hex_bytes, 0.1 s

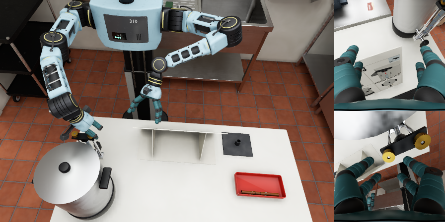R -282 770 438, 10 98 18, -86 0 51, 53, tips 18 -36 132, 19 33 132, -19 24 130, -19 -25 130. L -74 785 521, -28 71 -65, -92 -1 40, 112, tips 19 65 131, 19 -65 131, -19 -64 131, -19 64 131. Base. Camera 1984, 2 82 57, 100 -3 0

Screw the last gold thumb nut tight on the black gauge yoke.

7D889C7B282D88C7C50008007B37FE8008587FE8008697FE80079C7FE7FE7F87FF800800800000800800800800800800800800800800800800800800800
